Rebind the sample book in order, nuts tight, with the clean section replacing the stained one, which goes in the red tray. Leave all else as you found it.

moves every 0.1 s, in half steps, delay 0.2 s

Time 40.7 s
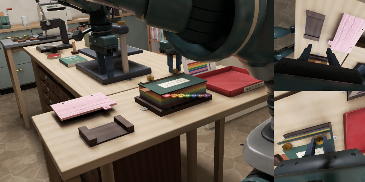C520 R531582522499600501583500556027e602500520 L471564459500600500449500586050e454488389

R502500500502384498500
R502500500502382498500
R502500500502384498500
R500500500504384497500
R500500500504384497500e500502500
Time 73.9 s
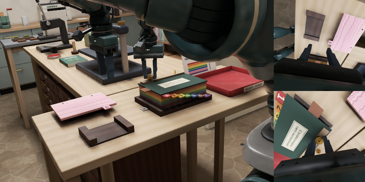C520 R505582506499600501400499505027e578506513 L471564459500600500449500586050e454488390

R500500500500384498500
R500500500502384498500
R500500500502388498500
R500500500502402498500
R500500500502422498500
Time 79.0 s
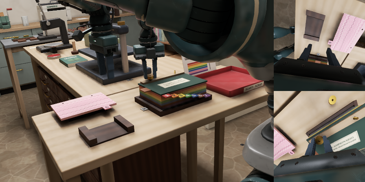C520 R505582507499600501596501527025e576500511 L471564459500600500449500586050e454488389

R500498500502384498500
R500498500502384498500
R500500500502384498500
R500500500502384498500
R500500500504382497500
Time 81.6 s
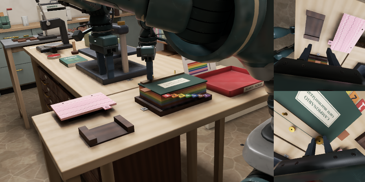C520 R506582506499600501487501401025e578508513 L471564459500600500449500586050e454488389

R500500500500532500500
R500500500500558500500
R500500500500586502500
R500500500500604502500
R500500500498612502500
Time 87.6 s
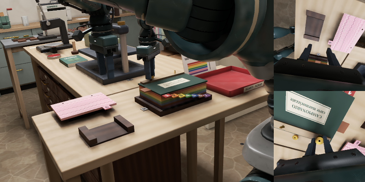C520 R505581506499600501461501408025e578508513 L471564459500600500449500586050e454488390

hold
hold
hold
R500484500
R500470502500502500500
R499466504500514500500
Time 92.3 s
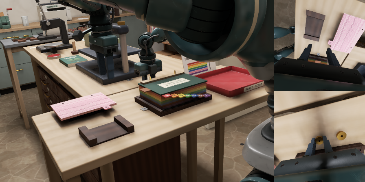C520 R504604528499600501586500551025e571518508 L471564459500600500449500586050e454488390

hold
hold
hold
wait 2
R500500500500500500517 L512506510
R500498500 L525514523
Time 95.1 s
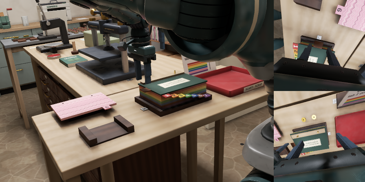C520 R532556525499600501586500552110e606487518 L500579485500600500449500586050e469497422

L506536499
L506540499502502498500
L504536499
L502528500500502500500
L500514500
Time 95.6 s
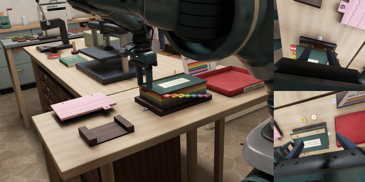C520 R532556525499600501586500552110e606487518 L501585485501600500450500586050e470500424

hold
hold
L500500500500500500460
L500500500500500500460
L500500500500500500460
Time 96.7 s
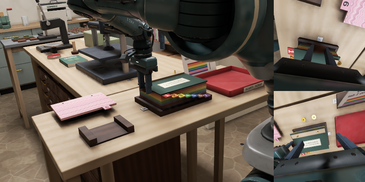C520 R532556525499600501586500552110e606487518 L501589485500600500450500587035e470502424

hold
hold
L500498500
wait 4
L500494500
L500490500
L500486500
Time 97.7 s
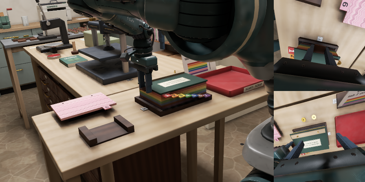C520 R532556525499600501586500552110e606487518 L501588485500600500450500587035e470502424

L500486500
L500486500
L500488500502500498500
L500488500
L500486500
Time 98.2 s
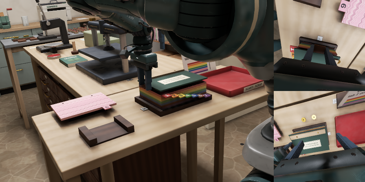C520 R532556525499600501586500552110e606487518 L501585485500600500450500587035e470500424

L500486500
L500486500
L502488500
L502488500
L500492500
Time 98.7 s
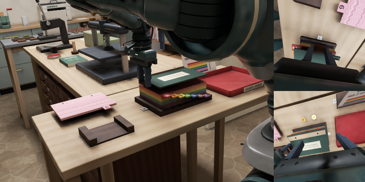C520 R532556525499600501586500552110e606487518 L501582485500600500450500587035e469499423

hold
hold
hold
L498492498
L493484493
L479482481
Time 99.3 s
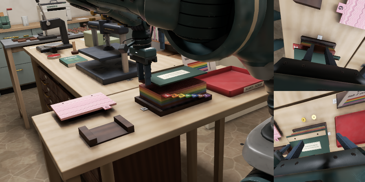C520 R532556525499600501586500552110e606487518 L501581485501600500450500587035e469498423

L468488470
L459494465
L459500463500498498500
L459504463
L459504463e476494461
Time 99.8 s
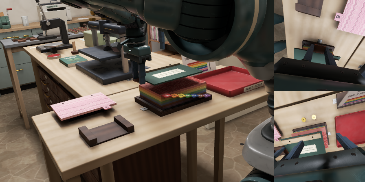C520 R532556525499600501586500552110e606487518 L495578480501600500451500587035e464496416

L459504463
L461504463
L459504463
L459504463
L459504463
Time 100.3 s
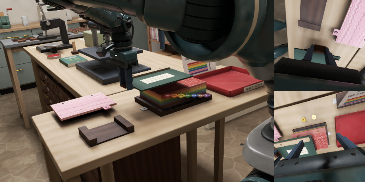C520 R532556525499600501586500552110e606487518 L484579470501600500450501586035e458495405

L461504463
L459504463
L459504463500498500500
L459504463e488498459
L459502463e490496461
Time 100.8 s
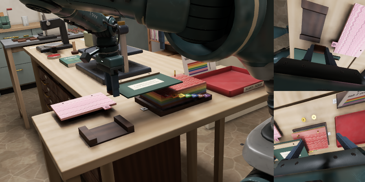C520 R532556525499600501586500552110e606487518 L473580460501600500450501586035e453496394

L459502463
L461504463
L461504463
L459504463
L459504463
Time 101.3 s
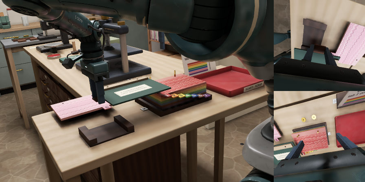C520 R532556525499600501586500552110e606487518 L463582451501600500449501586035e450496383

L459504463
L459504463e496518454
Re500494498 L459504463e496522456
L461504463
L461504465500498500500
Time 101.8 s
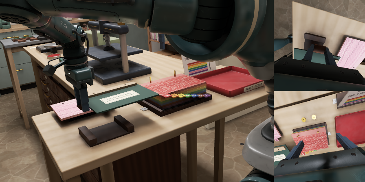C520 R532556525499600501586500552110e606487518 L452583441501600500449500586035e449499372

L463512465
L465522469
L477536479
L488546490
L495552497
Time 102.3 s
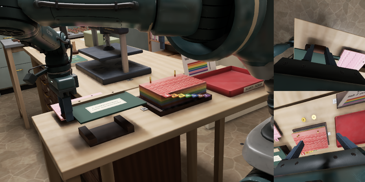C520 R532556525499600501586500552110e606486518 L442586432501600500448501586035e449502363

L500550498e497532508
L500540500
L500526500
L500512502
hold
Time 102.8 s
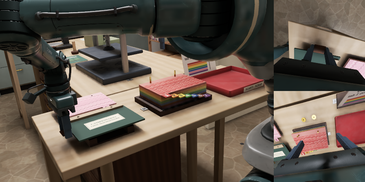C520 R532556525499600501586500552110e606486518 L440598430501600499448501586035e448509365

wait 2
L502500500
L502504500
L500508500
L500510500
L500508500
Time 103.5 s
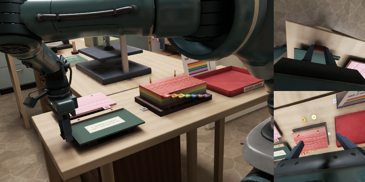C520 R532556525499600501586500552110e606486518 L440600430501600500448500586035e448509365

L500496500
hold
hold
hold
hold
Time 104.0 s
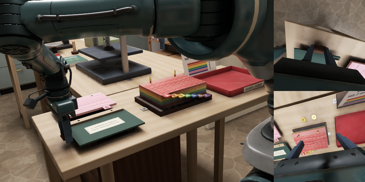C520 R532556525499600501586500552110e606486518 L440601431501600500448500586035e448510365

hold
L502500500500500500510
L502500500500500500505
hold
hold
L500492500
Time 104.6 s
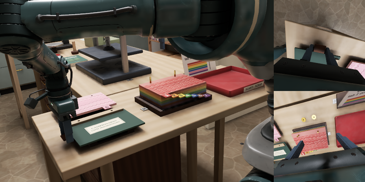C520 R532556525499600501586500552110e606486518 L440601431500600500449500586040e448510365

L502478502500502500500
L518464510500512500500
L543454522500526500500
L568454535500538500500
L583468543500548500500
L591480546500554500500
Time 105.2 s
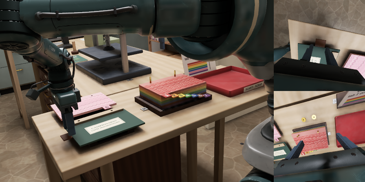C520 R532556525499600501586500552110e606486518 L444594433501600500456500590040e448507365

L595486547500554498500e502486560
L595486547500554498500
L593486547500554500500
L593486546500554500500
L593484547500554498500
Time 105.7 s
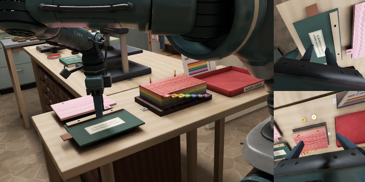C520 R532556525499600501586500552110e606486518 L468588444501600500501500600040e449504378

L595484547500554498500e521490576
L595484547502554500500e527486579
L593486547502554500500
L593484547500552498500
L593486546500552498500
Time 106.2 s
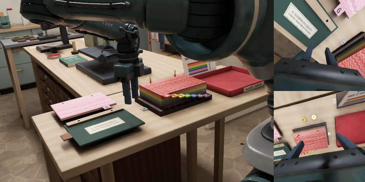C520 R532556525499600501586500552110e606486518 L492584456500600500549500587040e453502398

L589486544500552500500
L576488536500544500500
L554490527502530500500
L531496516502518500500
L513498506
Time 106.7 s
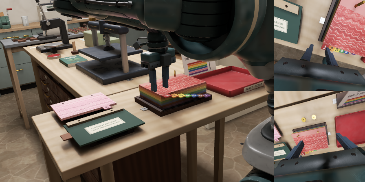C520 R532556525499600501586500552110e606486518 L515581468500600499582500557040e464502418

hold
hold
L498500500
hold
hold
L500512500
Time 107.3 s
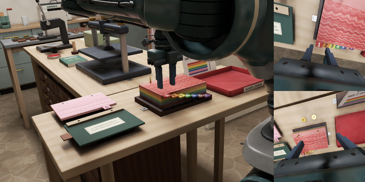C520 R532556525499600501586500552110e606486518 L519580470500600500587500550040e467502421

L500524500
L500536498
L500540500
L500536500
L500526500
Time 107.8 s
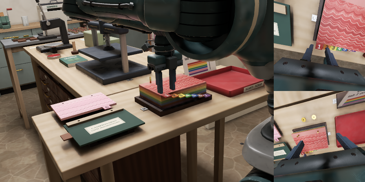C520 R532556525499600501586500552110e606486518 L519585470501600500587499550040e467504421

hold
L502504500
L500500500
L500500500500500500460
hold
hold
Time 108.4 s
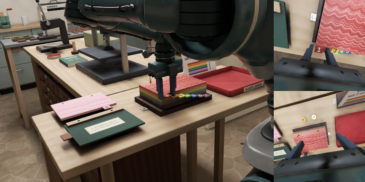C520 R532556525499600501586500552110e606486518 L519590470501600500587499550040e467508422

hold
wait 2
L500498500
L500492500
L500490500
hold
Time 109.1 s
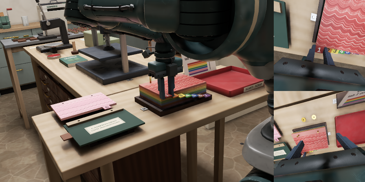C520 R532556525499600501586500552110e606486518 L519590470501600500587500550026e467508422

L500498502
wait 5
L500496502
L500492502
L500488502
L500486500
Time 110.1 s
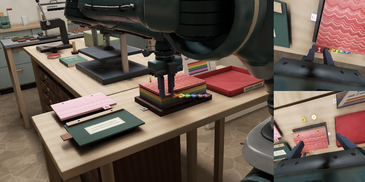C520 R532556525499600501586500552110e606486518 L519589470500600499587500550026e467507422

L500486500e500484498
L500488500
L500488500
L500488500
L500488500
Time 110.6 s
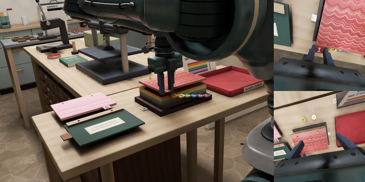C520 R532556525499600501586500552110e606487518 L519586470500600499587500550026e467504422

L500488502
L500488502
L500488500
L500488500
L500488500
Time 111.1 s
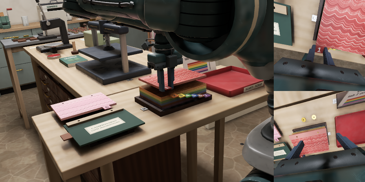C520 R532556525499600501586500552110e606486518 L519583470500600499587500550026e467503421

L500488502502500498500
L500488500
L500490500
hold
hold
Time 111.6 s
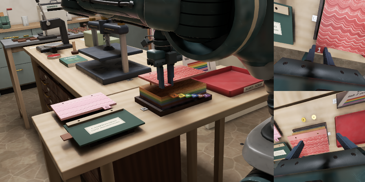C520 R532556525499600501586500552110e606486518 L519580470501600500587499550026e467501421

hold
L495486495
L486474486
L462480461
L439498436
L424514420
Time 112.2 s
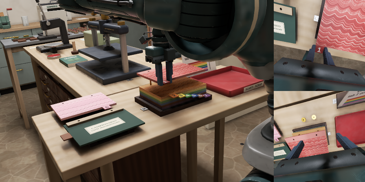C520 R532556525499600501586500552110e606486518 L517576468501600500587499550026e465500419

L424520418e452500406
L424526418500498502500
L424526420
L422526416
L422524416
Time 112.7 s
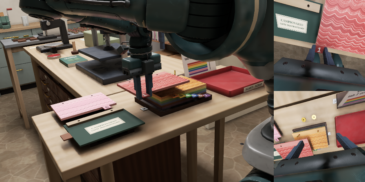C520 R532556525499600501586500552110e606486518 L498581447501600500586499551026e453499396

L424524418
L424526418e500510387
L424526416500498500500e510516385
L426524417e518528384
L431526425e524534396
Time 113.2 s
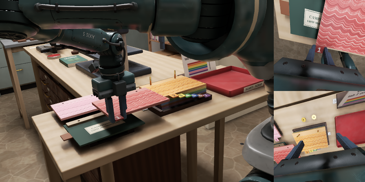C520 R532556525499600501586500552110e606486518 L478588425501600500586499551026e448504365

L440526436
L457526455
L476524473
L488524488
L493522493500500500500
